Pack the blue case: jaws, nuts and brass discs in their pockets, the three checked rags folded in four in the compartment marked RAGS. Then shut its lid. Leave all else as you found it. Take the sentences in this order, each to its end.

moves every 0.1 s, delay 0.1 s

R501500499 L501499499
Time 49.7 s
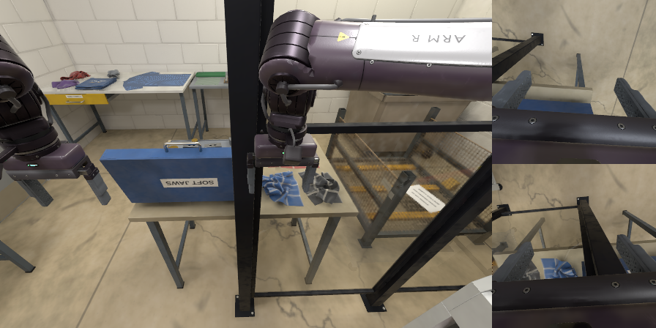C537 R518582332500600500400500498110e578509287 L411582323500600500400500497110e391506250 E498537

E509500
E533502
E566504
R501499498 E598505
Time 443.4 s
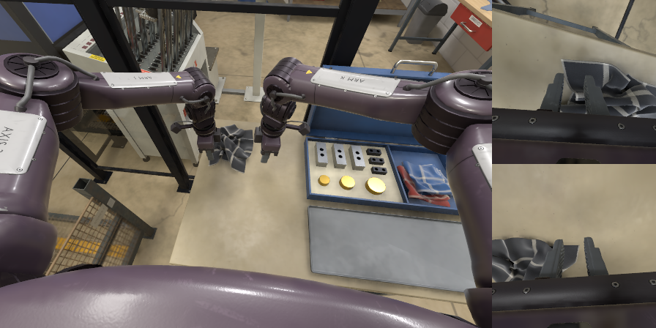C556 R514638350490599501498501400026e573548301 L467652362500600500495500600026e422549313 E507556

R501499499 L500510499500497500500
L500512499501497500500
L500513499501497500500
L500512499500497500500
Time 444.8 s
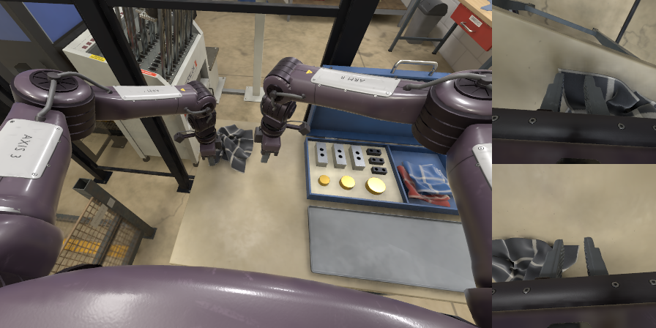C556 R514638350490599501498501400026e573548301 L467662362500600500488500599026e423555313 E507556

hold
L500501499
hold
L500501498
hold
L500501498500500500490
L500501498500500500490
L500501498500500500490
hold
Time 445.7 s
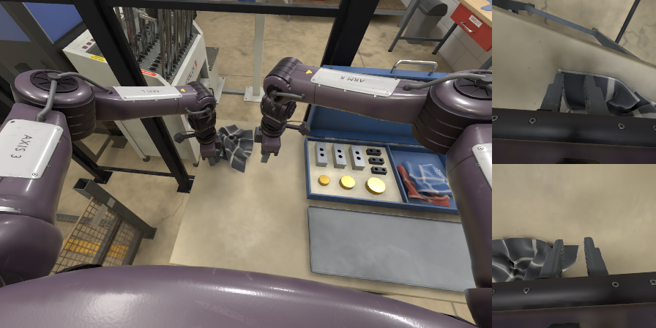C556 R514638350490599501498501400026e573548301 L467662363500600500487500599026e423555313 E507556

hold
L500500498500500500492
L500500499500500500492
L500501499500500500492
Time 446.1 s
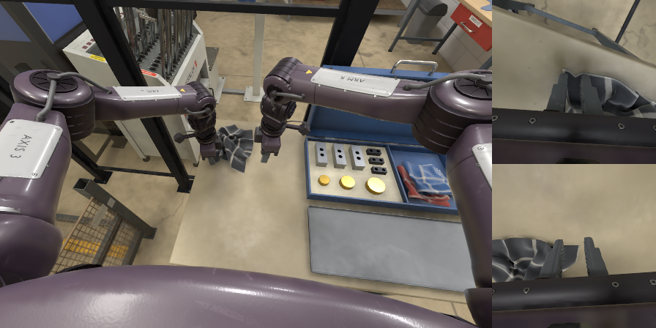C556 R514638350490599501498501400026e573548301 L467662363500600500487500599016e423555313 E507556

hold
L500501498500500501495
hold
L500501498500500500500
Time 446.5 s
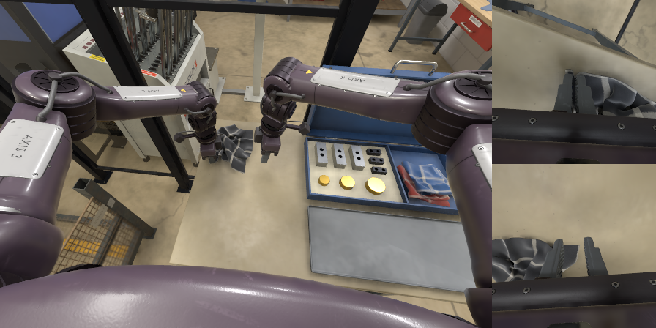C556 R514638350490599501498501400026e573548301 L467662363500600500487500599000e424555314 E507556

hold
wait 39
L500499498
L500497498
L500493499
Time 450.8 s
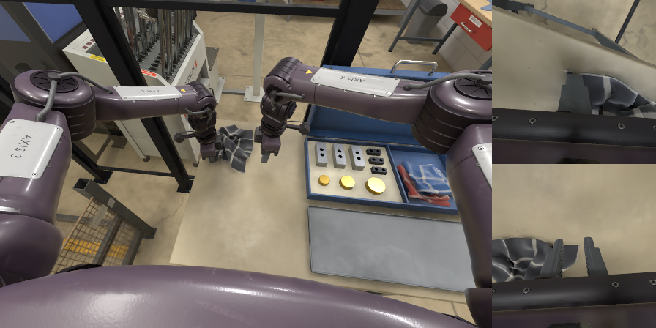C556 R514638350490599501498501400026e573548301 L467661362500600500488500599000e423555313 E507556

L501489499
L501492498
L501497498
hold
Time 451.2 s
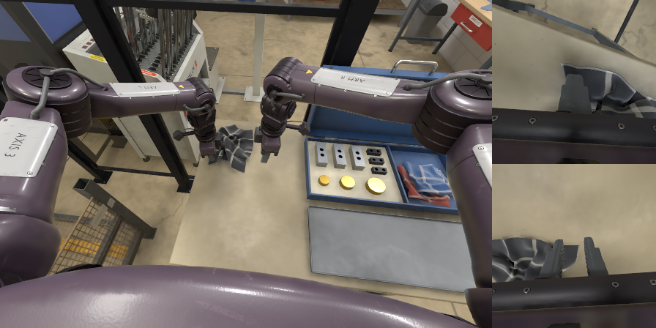C556 R514638350490599501498501400026e573548301 L467658362500600500487500599000e422553313 E507556

hold
L501499498500500500507
L502498498500501500515
L503497498501502500500
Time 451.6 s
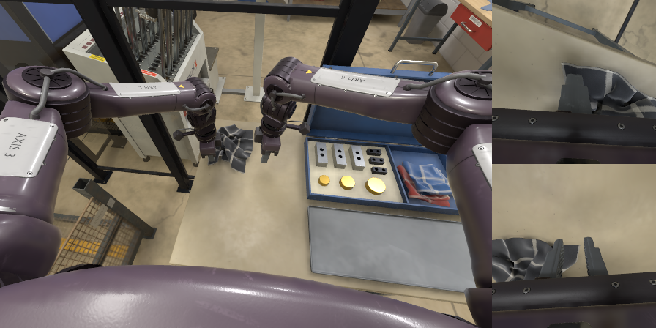C556 R514638350490599501498501400026e573548301 L467658362500600500488500599000e423553313 E507556

L504496498502502500532
L505496498502502501500
L506497498502503501500
L505501498
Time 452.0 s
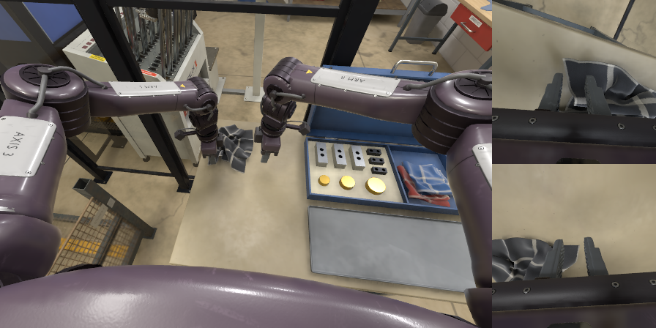C556 R514638350490599501498501400026e573548301 L469657362499600503492497600032e423553313 E507556

L504504498
L503506498
L502506499
L501505498
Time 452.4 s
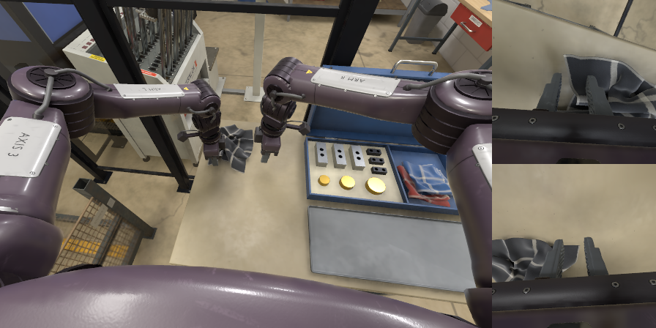C556 R514638350490599501498501400026e573548301 L470660362499600503492497600032e424554314 E507556

L501503498
hold
L501500499
hold
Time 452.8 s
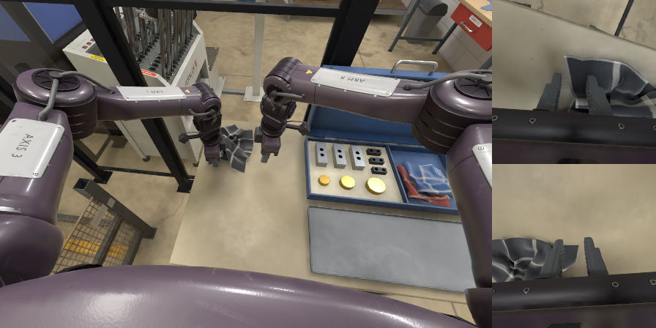C556 R514638350490599501498501400026e573548301 L471661362500600503492497600032e424555314 E507556

hold
hold
L500500499
L500501499
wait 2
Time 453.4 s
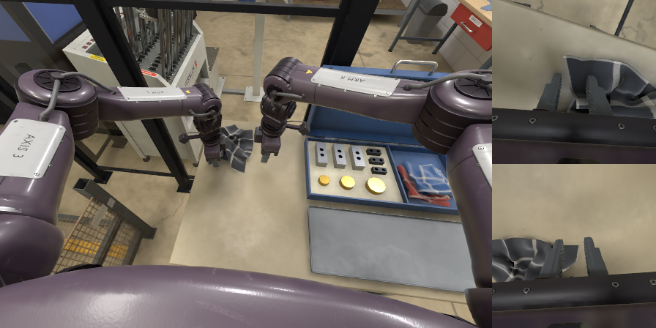C556 R514638350490599501498501400026e573548301 L471662362500600503492497600032e425555314 E507556

L500500498
hold
L500500499500500500495
L500501499
hold
L500501498500500500506
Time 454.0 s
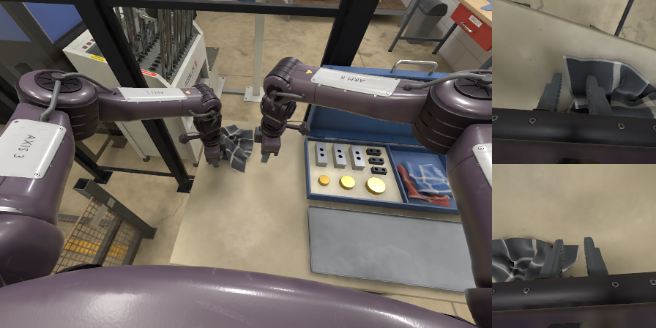C556 R514638350490599501498501400026e573548301 L471662362500600503492497600027e425555314 E507556

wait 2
L500501499500500500495
L500501500
L500501500500500500490
L500501501
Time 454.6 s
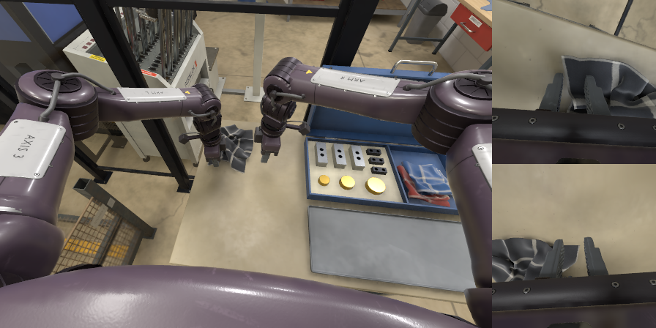C556 R514638350490599501498501400026e573548301 L471662362500600504492496600018e425555314 E507556

L500501501500500500496
L500501501
L500501501500500500496
L500501501
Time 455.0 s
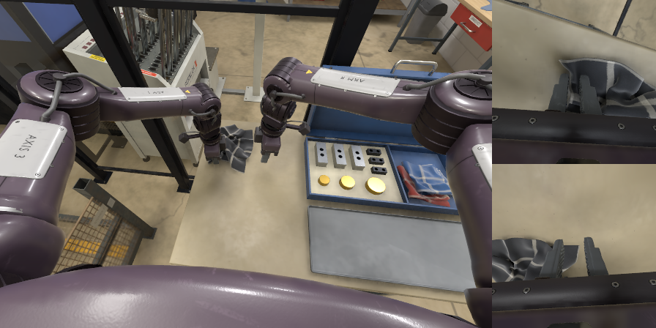C556 R514638350490599501498501400026e573548301 L471662363500600504492496600010e425556314 E507556

L500501501500500501497
L500501501
L500500501499500500495
L499501501
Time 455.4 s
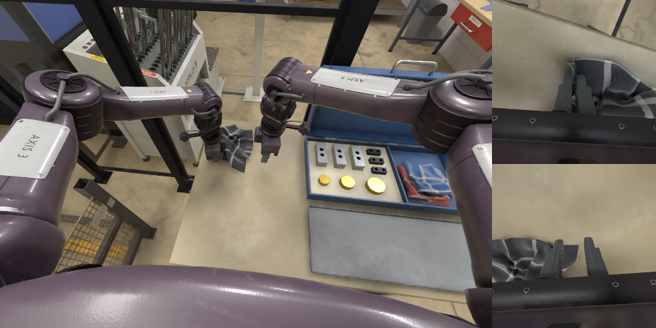C556 R514638350490599501498501400026e573548301 L471662365499600504492496600003e426556314 E507556

hold
L500501500
hold
hold
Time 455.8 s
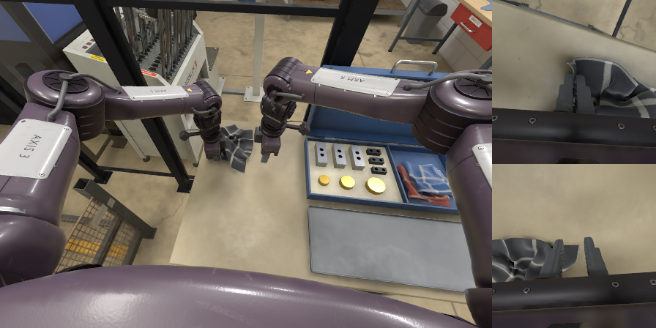C556 R514638350490599501498501400026e573548301 L470662366500600503492497600003e427556314 E507556

hold
R498501499 L500500498500500499500
R494503500500500499504 L499500498500500497500
R487506501500501498500 L499499498500501494500
R482508502500502498500 L499498498499501491500
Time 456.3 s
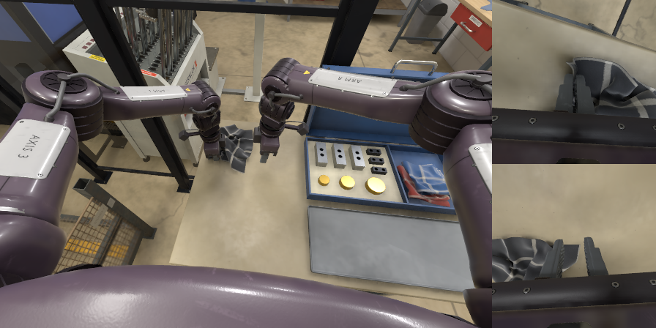C556 R512639350491600501497500400026e569549302 L470662365503600503493497600003e423556313 E507556

R477511503500503497500 L499496498499502489500
R475514504500504496505 L499495498499502487500
R476515503500505496500 L498495498500502487500
R480515503500506497497 L498496498500503488500
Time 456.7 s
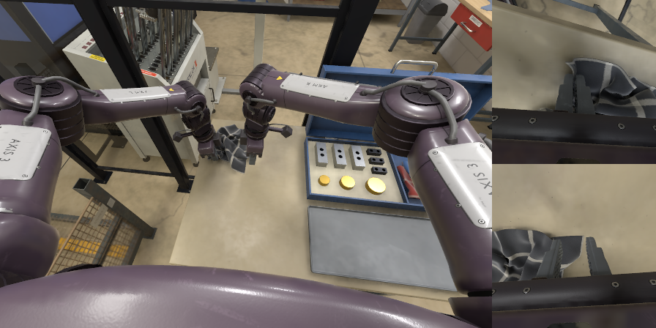C556 R502645352496600500492500400031e553553303 L470660365520598501495500600003e414557310 E507556

R485513502501505498500 L499497498500503491500
R489511501501504498500 L500497498501503493500
R494508500500503499507 L501497498501502495500
R496504499500502499500 L500498498500501497500
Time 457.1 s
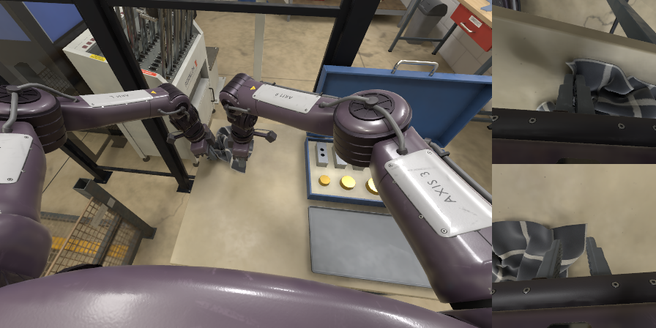C556 R495651354500600501485500401028e542557301 L469659365533594501499499600003e409558307 E507556

R499501499
L500499499500500499500
hold
hold
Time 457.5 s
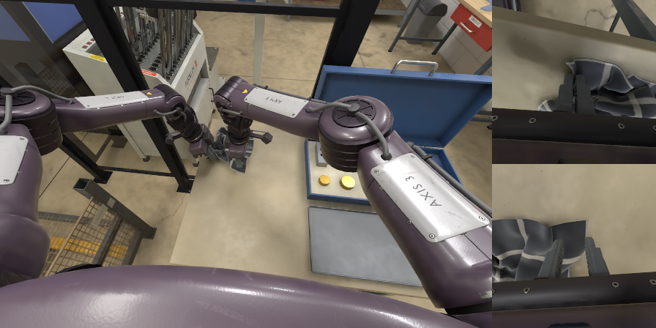C556 R494652354501600501484501401028e540558301 L469659365535593501500499600003e409558307 E507556

hold
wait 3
R502499497
hold
hold
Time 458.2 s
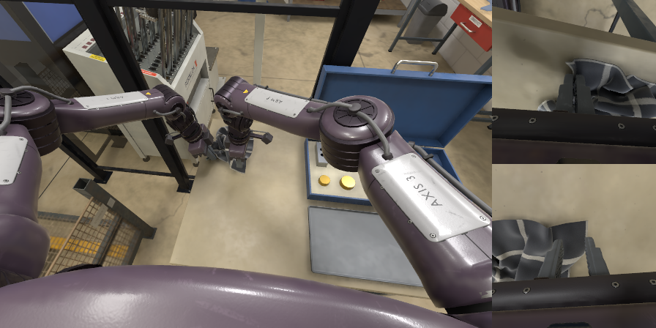C556 R495652354501600501484501401028e541558301 L469659365535594501500499600003e409558307 E507556

R502500498
hold
hold
R501500497500501500500
R500503496
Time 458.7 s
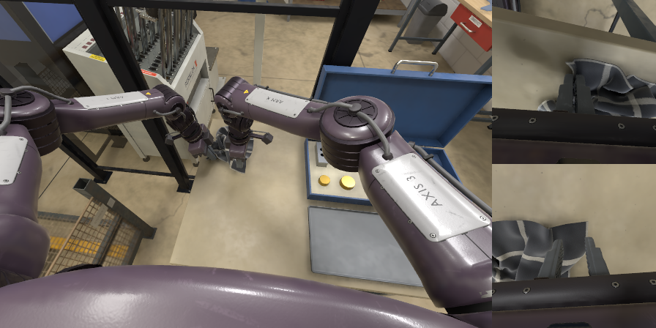C556 R495652354501600501484501401028e541558301 L469659365535594501500499600003e409558307 E507556

R499507495501501501500
R498509495501501501504
R498511495501501500500
R498512494501502500500
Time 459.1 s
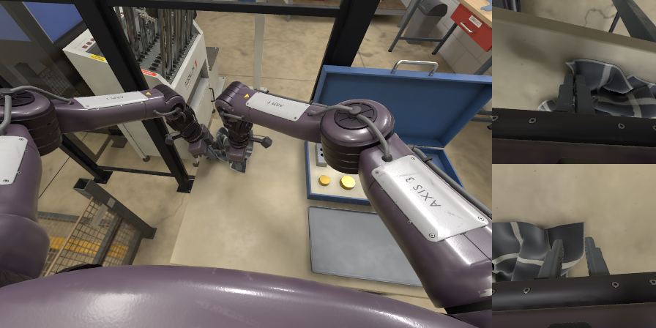C556 R493656353500600501482501402028e540561300 L469659365535594501500499600003e409558307 E507556

R498510494501502500500
R499508496
R500505497501500500500
R500503497
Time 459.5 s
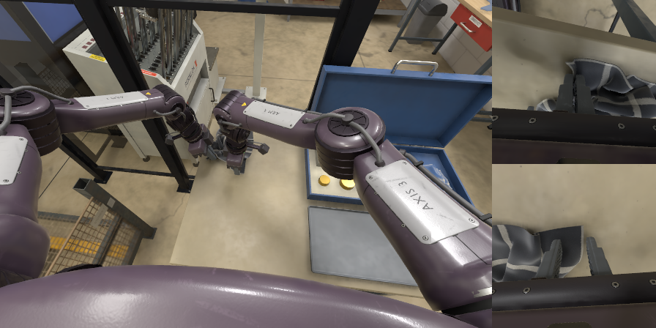C556 R492661352500600503480503402032e540563300 L469659365535594501500499600003e409558307 E507556

hold
R501499497500501500503
hold
hold
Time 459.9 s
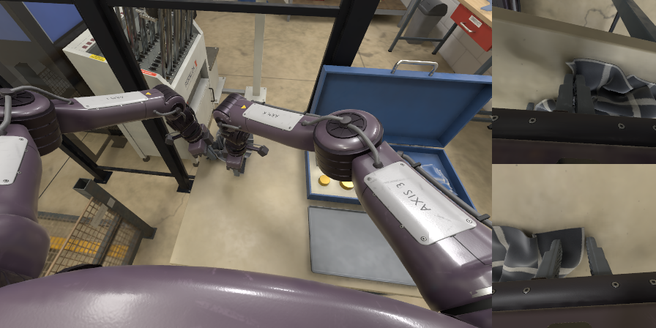C556 R492661351500600503479503402032e540563300 L469659365535594501500499600003e409558307 E507556

R502499498501500500497
hold
R501499499500500500495
R501499499
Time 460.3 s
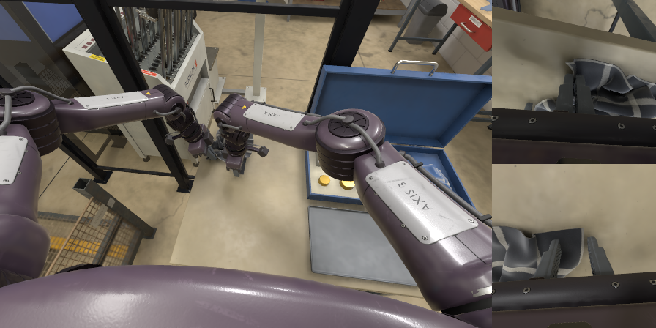C556 R492661351500600504479504402035e540563300 L469659365535594501500499600003e409558307 E507556

hold
hold
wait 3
R501500498
R501501498
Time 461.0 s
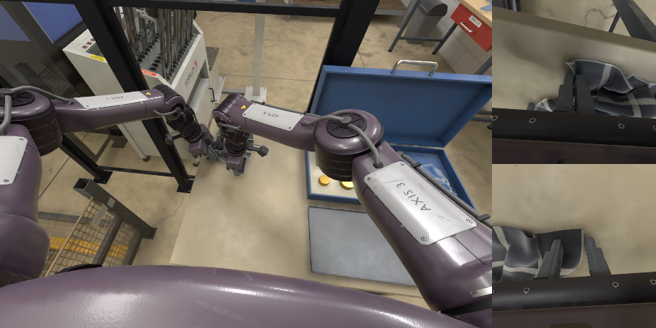C556 R492661352501600503479503402030e540564300 L469659365535594501500499600003e409558307 E507556

hold
hold
hold
R501500498500500500495
hold
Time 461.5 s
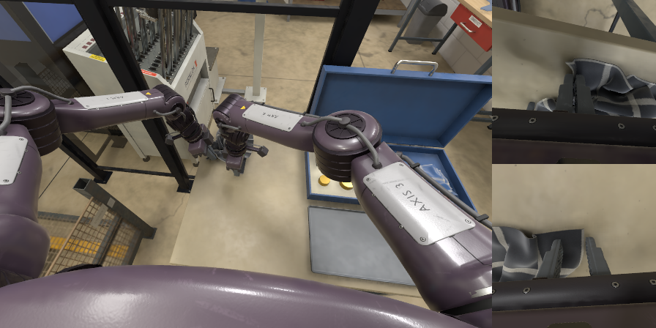C556 R492662352501600503479503402030e539564300 L469659365535594501500499600003e409558307 E507556

R502500498500500501495
hold
R502501498500500500500
hold
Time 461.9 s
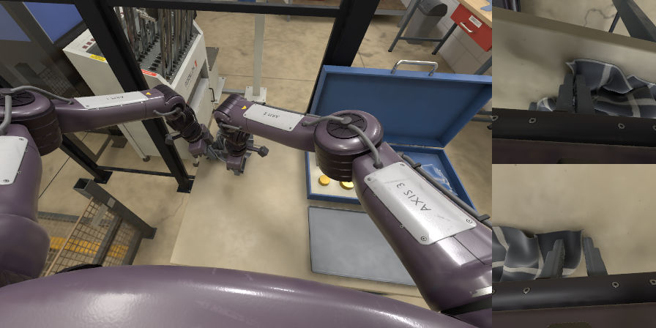C556 R492662352500600503479503402025e540564300 L469659365535594501500499600003e409558307 E507556

R502500498500500500495
R502501499
R502501500500500500495
R502501500
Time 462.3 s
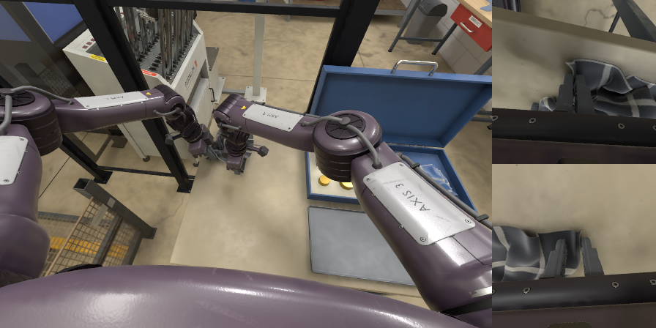C556 R492662352500600504479504402015e539564300 L469659365535594501500499600003e409558307 E507556

R502501500500500500495
R502501501
R502500501500500501497
R502500501
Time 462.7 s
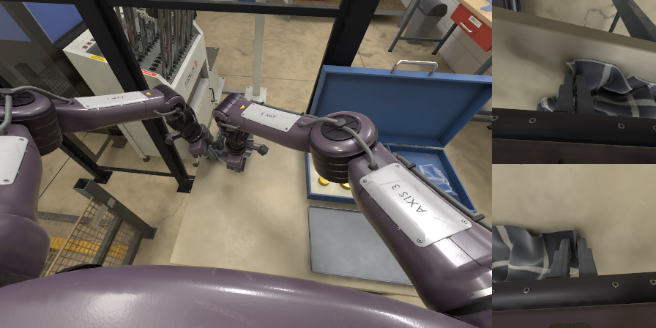C556 R492662354500600504479504402004e538564299 L469659365535594501500499600003e409558307 E507556

R503501501500500500500
R503500501
hold
R502501499500500500495
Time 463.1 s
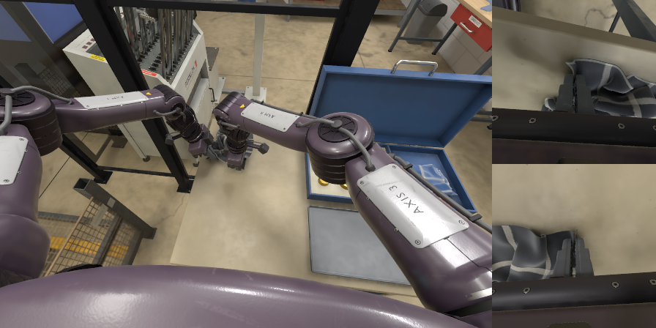C556 R493662355500600503479503402004e537564299 L469659365535594501500499600003e409558307 E507556

hold
hold
R503497498 L501496499500501501500
R505493498500499500500 L501492498500501502500
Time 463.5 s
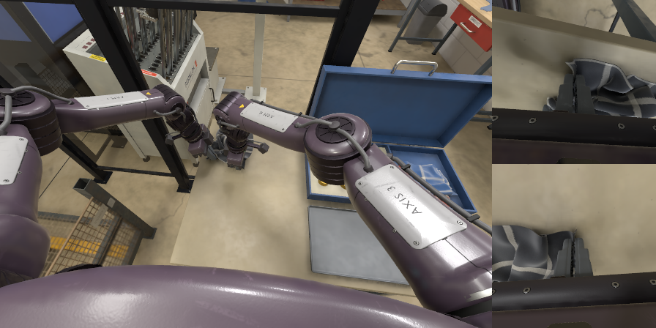C556 R493661355501600503479503402002e537564299 L469659365535594500500500600003e409558307 E507556

R509486498499499501500 L502487497500501503500
R512479496499499501500 L502481497500502503500
R515473496498498500500 L502475496500503504500
R517469496498497500500 L502471495499503506500
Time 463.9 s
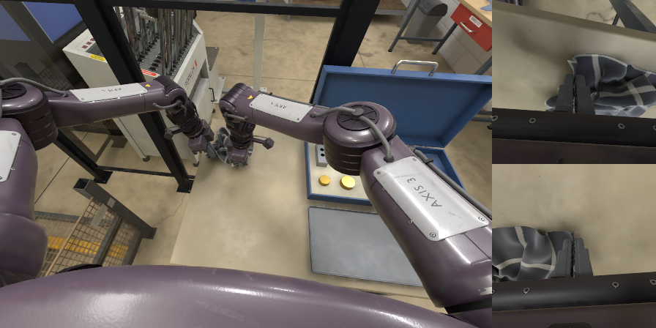C556 R497653355500600502482502402002e545559301 L469651364530595500503499600003e409553307 E507556

R518467496e519476504 L502469495499503506500e508481504
R519467495499498500500e519474503 L502469494500503506500e506478503
R519467494499498500500e517470500 L502469492500503506500
R519467493499498500500e516467498 L503468492500502506500
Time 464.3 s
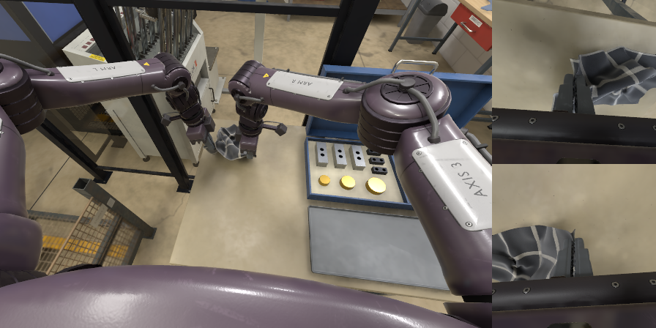C556 R505639353500600501485501401002e555546303 L470638362522598498507500600003e410544308 E507556

R519467493e515471497 L503468491500502506500
R519468493499499500500e515472495 L502469491500502507500
R519467494e514470493 L503468492501503506500
R518467493500499500500e513475492 L502469491501503506500e510476500
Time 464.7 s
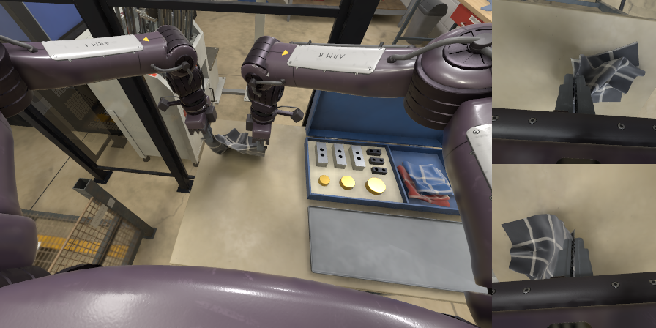C556 R513624351500600500487500401002e564532300 L471624358512599499511500599003e411536307 E507556

R515465493500498500500e510474491 L502466491500502506500e512472498
R513465493e506474490 L502464491500501505500e513469496
R510464494e503476490 L501464492500500504500e513467493
R507464494e499475489 L501464493500500503500e512470493
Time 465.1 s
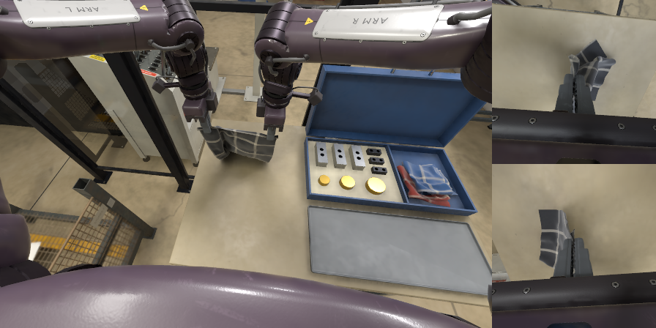C556 R518609349500600500488500401002e569520295 L471608355505600499512500599003e415522305 E507556

R506467495e497478490 L501467494500500503500e512475493
R505472495e498484492 L500472494500500503500e512478493
R504477496e497486493 L501477495500500503500e511483494
R504481497e494486492 L501481497e510486495
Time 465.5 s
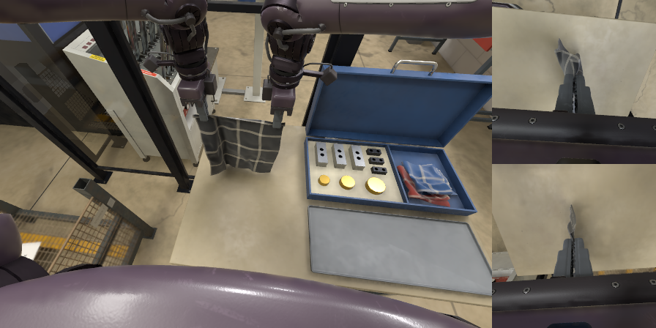C556 R520596347500600500488500401002e569511291 L471596353501600500512500599003e419512301 E507556

R503487497e495491495 L501487498500500501500e509489496
R502492497e497496498 L500491498e507491497
R501496498 L500495498
hold
